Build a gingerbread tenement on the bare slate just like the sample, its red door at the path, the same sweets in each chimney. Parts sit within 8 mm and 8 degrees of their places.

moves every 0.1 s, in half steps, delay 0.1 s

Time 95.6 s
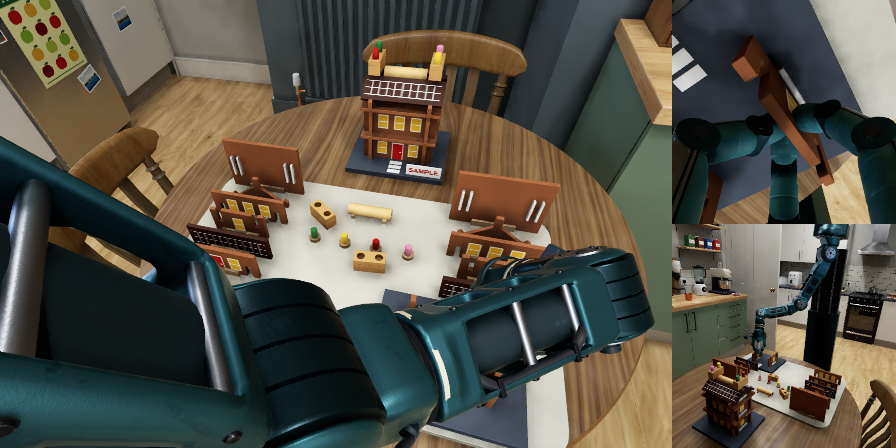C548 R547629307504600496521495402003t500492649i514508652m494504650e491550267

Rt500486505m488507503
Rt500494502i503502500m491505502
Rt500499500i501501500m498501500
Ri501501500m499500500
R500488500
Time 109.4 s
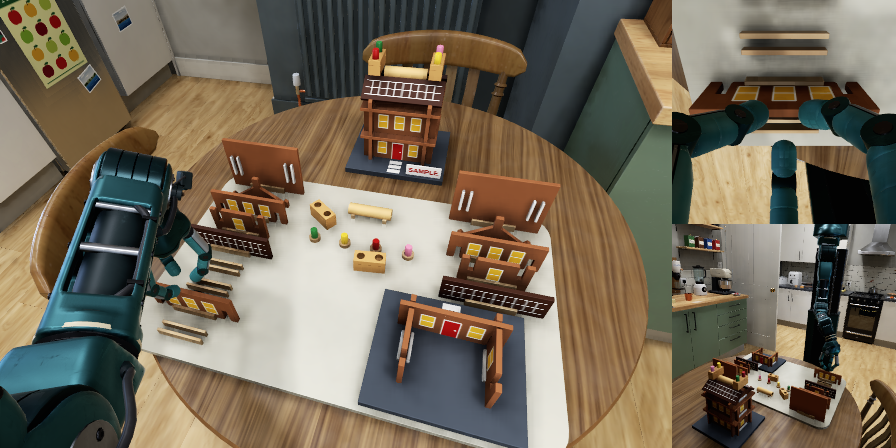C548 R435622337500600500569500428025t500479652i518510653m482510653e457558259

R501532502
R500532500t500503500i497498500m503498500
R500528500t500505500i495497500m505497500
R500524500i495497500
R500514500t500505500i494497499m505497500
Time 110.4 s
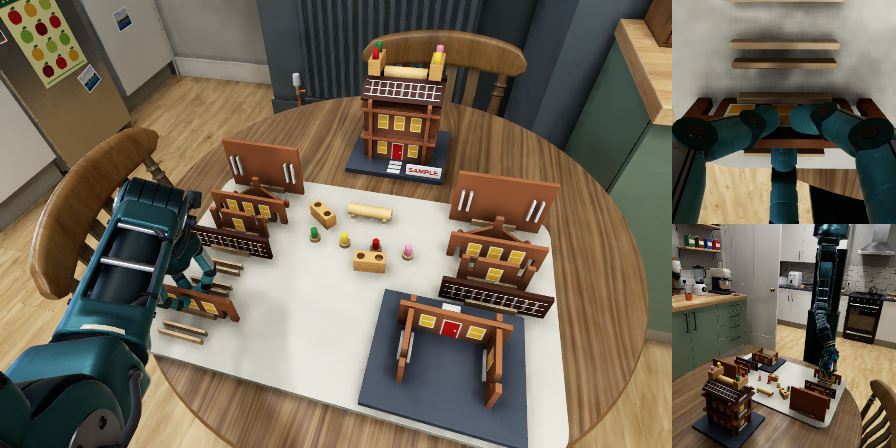C548 R436631337499600500569501428011t500488653i512507652m486508653e456558260

Rt500512493i484491491m519489489
Rt500523484i470483477m533481475
Rt500531476i464479465m540477462
Rt500528478i467481467
Rm540477463
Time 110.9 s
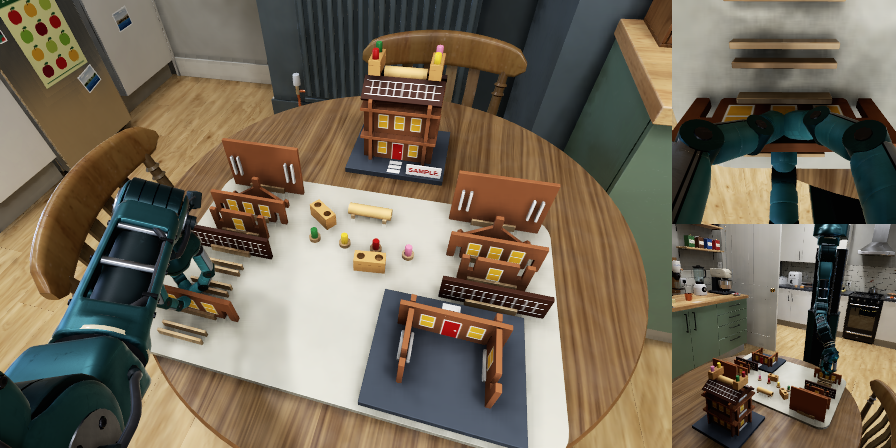C548 R436631337499600500569501428002t500494650i506503650m487508652e456558260

hold
R500498500t500526480
R500486500
R502474499
R510466497
R523464493
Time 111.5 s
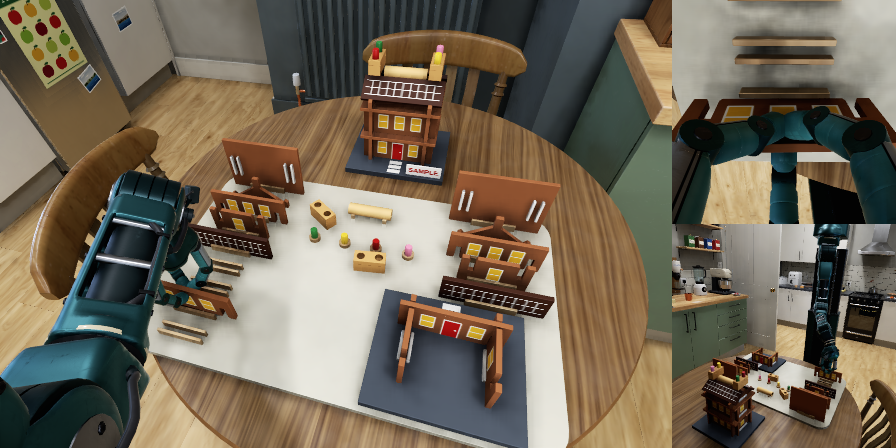C548 R436628337499600501569501428001t500494650i506503650m487508652e456558260

R544466485
R564468477498500499500
R583470471
R597472467
R602474464498500501500
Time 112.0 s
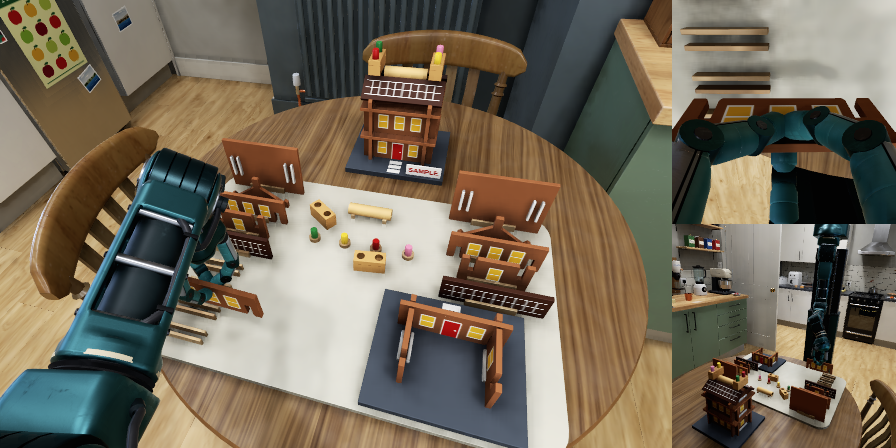C548 R451619332499600500569501428001t500494650i506503650m487508652e457558254

R602476464
R602478466498500499500
R604480465
R606480464
R606482464496500499500
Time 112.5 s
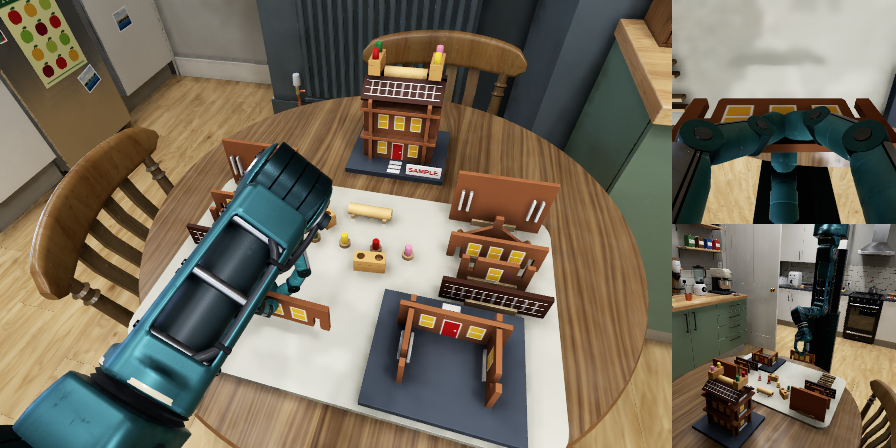C548 R478613322499600499569501427001t500494650i506503650m487508652e457558252

R606484464
R606486464
R606488464
R606488464
R606490464496500499500
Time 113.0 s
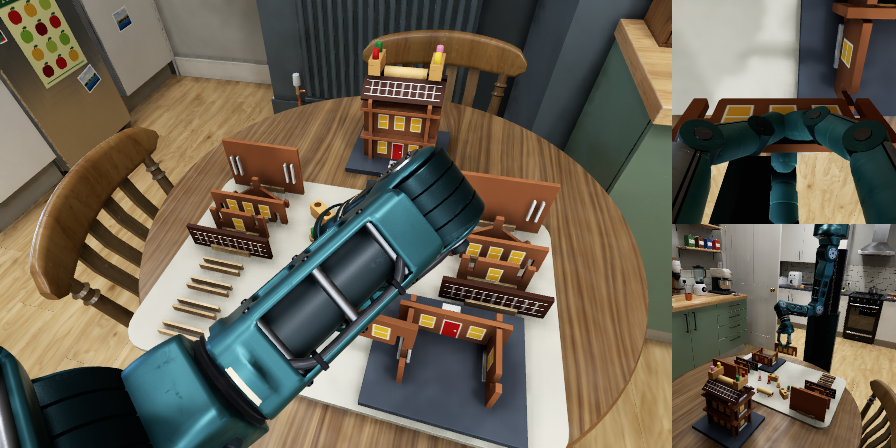C548 R508609312499600498569500427001t500494650i506503650m487508652e468557261

R604494465
R595498468
R579504472498500499500
R557510481
R538514489
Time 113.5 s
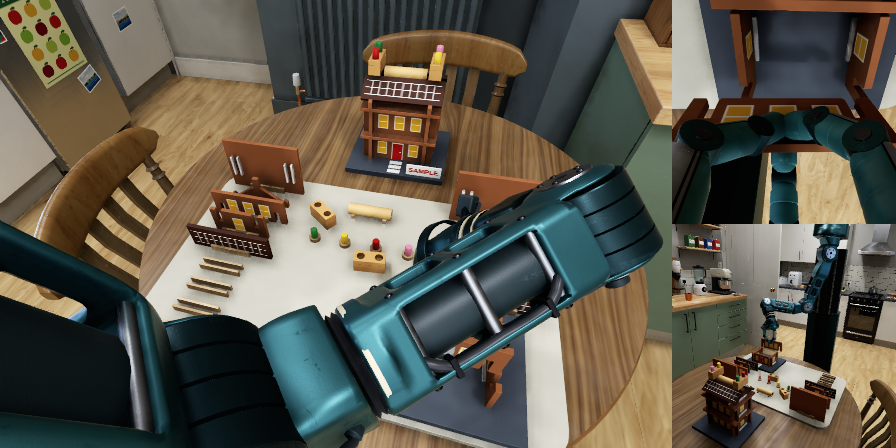C548 R529609304498600496569499428001t500494650i506503650m487508652e481554265

R519510494
hold
hold
hold
R498506501497500497500
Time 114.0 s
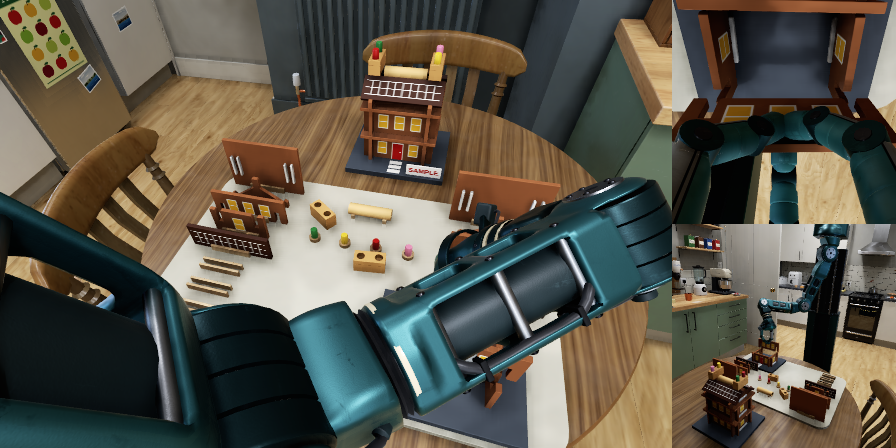C548 R533611303499600496569498428001t500494650i506503650m487508652e485552266

R496514501496500495500
R496522501
R498528499
R499530498
R500530500
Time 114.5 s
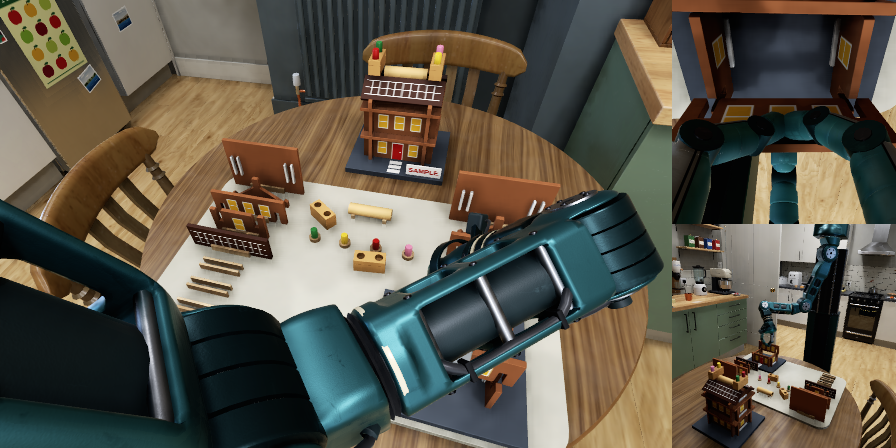C548 R532616303501600494569495428001t500494650i506503650m487508652e484553266

R500530500
R500528500
R500528500
R500530500
R500530500
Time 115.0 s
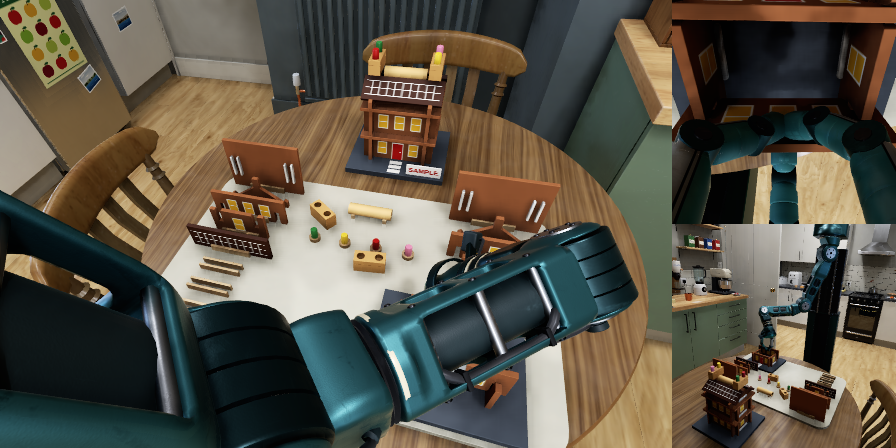C548 R532624303501600494569495428001t500494650i506503650m487508652e485552266

R500526500
R500516500
hold
hold
hold
Rt500523483i471483472m537479468
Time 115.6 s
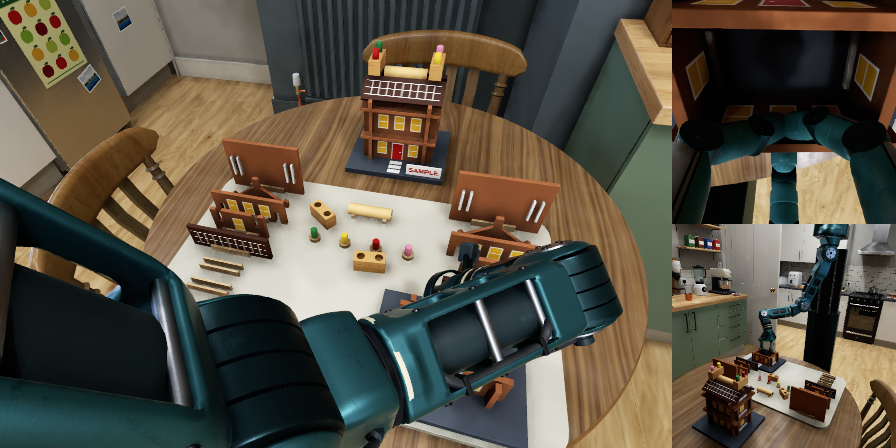C548 R532628303501600495569495428001t500494650i506503650m487508652e486552267

Rt500510493i485491488m523487484
Rt500493501i504502500m504498497
Rt500487503i511506503m497502500
Rt500486503i511506503m496502500
Rt500488502i510506503
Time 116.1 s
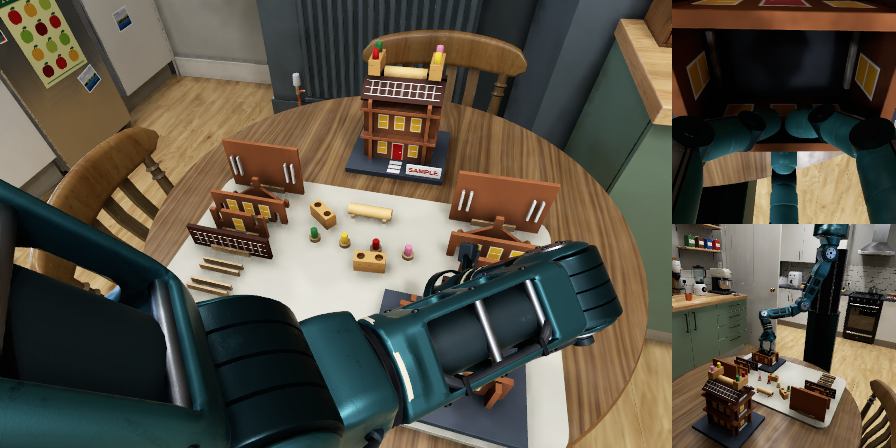C548 R532628303501600495569495428013t500485652i511506651m485509652e486552267

Rt500496500i504503501
Rt500501500i501501500
R500494500t500501500i501500500
R500482500
R500472500498502501500m499501500
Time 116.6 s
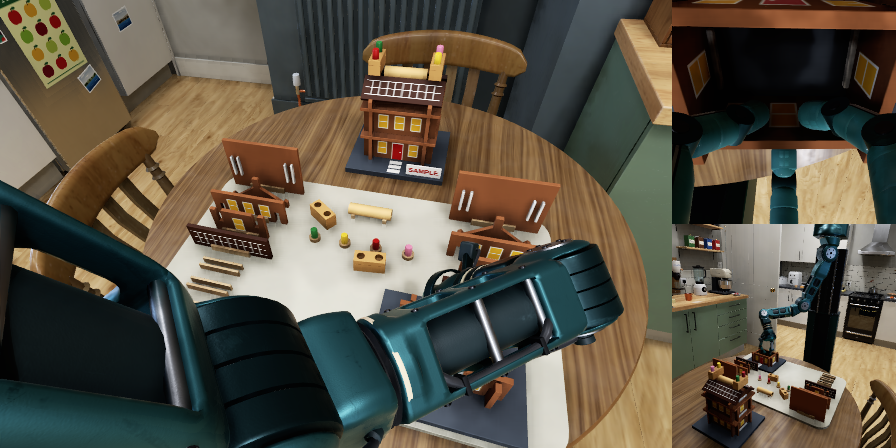C548 R532627303501600495569495428024t500479653i518510652m483510652e486552267

R500468500498502499500
R504466507495506497500
R507464517492514494500
R514456533489520491500
R523446550486524487500
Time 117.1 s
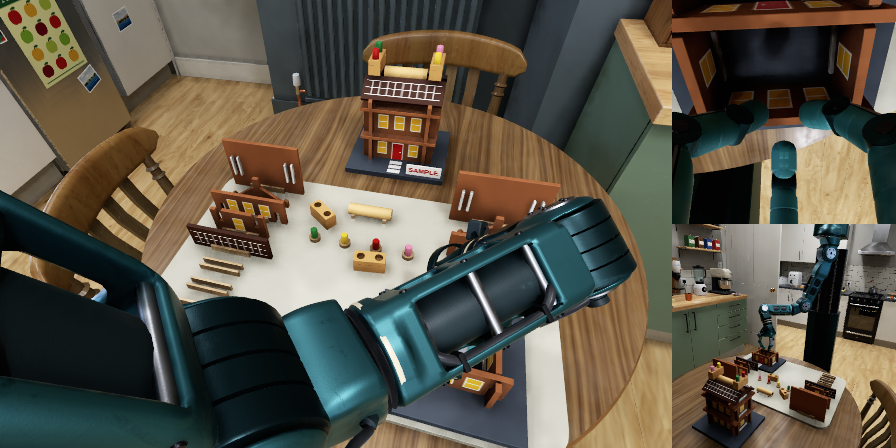C548 R533619305504599490563490423025t500479653i518510652m482511652e484553267

R531436564485528486500
R534434573487530485500
R537432577491530484500
R538434578494530485500
R540434578495528485500
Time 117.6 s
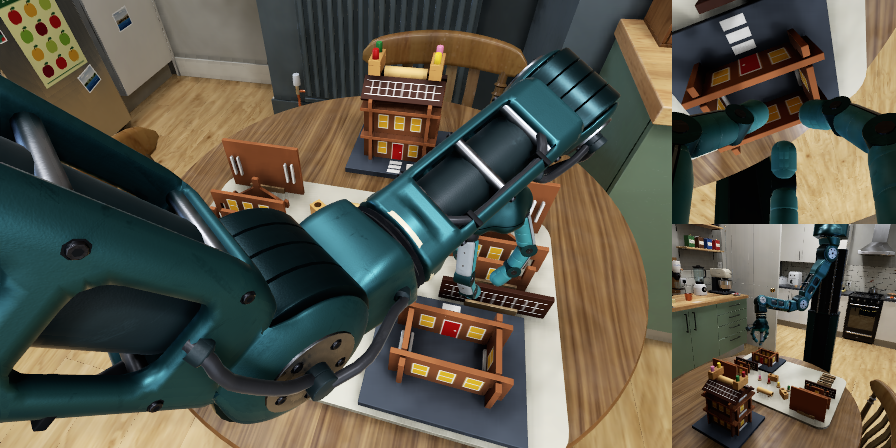C548 R542602322512597477539474412025t500479653i518510652m482511652e489548278

R538436578497528484500
R538436580501528483500
R538438580504528484500
R540440580506526484500
R540440580509526483500
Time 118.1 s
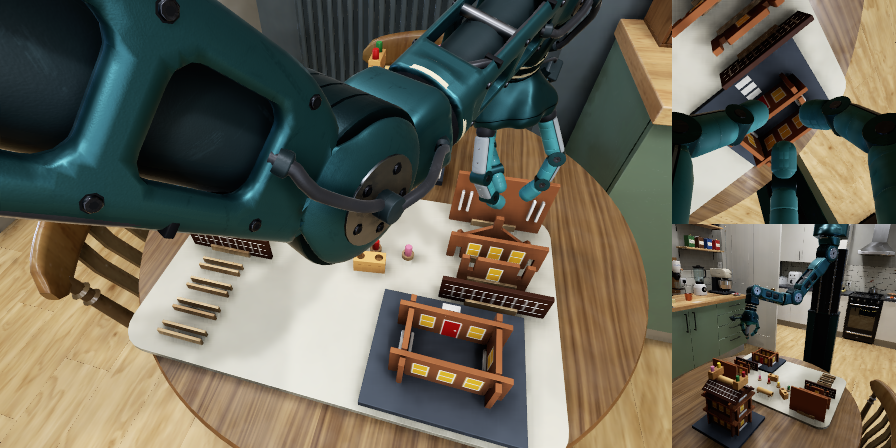C548 R552585343518594472512470405025t500479653i518510652m482511652e498536294

R541440582511524482500
R541442582514524483500
R541446582518524484500
R540450580522524483500
R536460571523522485500
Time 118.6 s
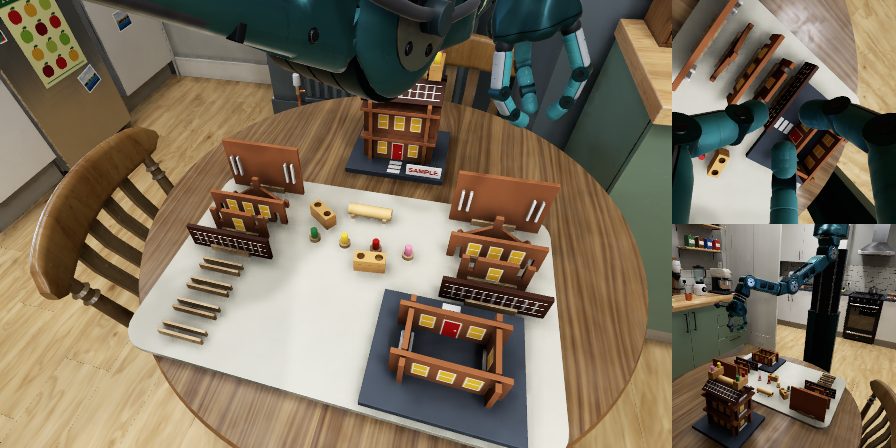C548 R564569367527594479483484403025t500479653i518510652m481511652e504516310

R530472558521518487500
R520488540520514490500
R511500522516510491500
R505506509511506495500
hold
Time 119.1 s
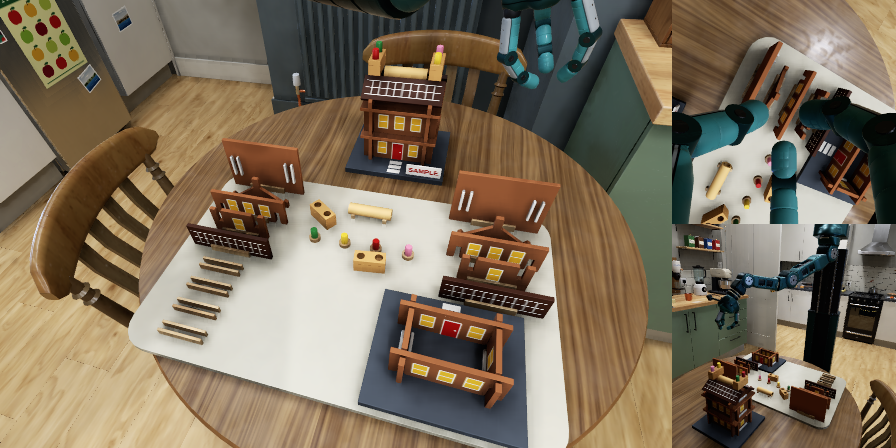C548 R569566376533594490471500404025t500479653i518510652m482511652e504511313

hold
hold
R500504500
R500512500e500514500
R500524500e500528500
R500536500e500540500
